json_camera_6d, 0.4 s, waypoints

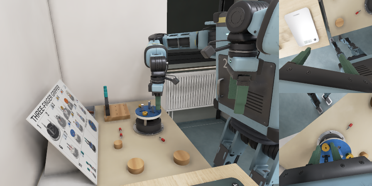R 92 63 894, 4 94 34, -18 34 -92, 31. L 258 22 488, 4 94 33, 30 -32 90, 94. Base. Camera 473, -4 -94 -33
{"right": {"position": [0.092, 0.063, 0.894], "rotation": [0.983, 0.019, -0.182, -0.178, 0.341, -0.923], "gripper": 0.031}, "left": {"position": [0.258, 0.022, 0.488], "rotation": [-0.953, -0.067, 0.296, 0.301, -0.324, 0.897], "gripper": 0.094}, "base": [0.000, 0.000, 0.000]}

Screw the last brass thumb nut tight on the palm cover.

{"right": {"position": [0.092, 0.064, 0.893], "rotation": [0.729, -0.257, 0.634, 0.683, 0.225, -0.695], "gripper": 0.031}, "left": {"position": [0.258, 0.022, 0.488], "rotation": [-0.953, -0.067, 0.296, 0.302, -0.324, 0.897], "gripper": 0.094}, "base": [0.000, 0.000, 0.000]}
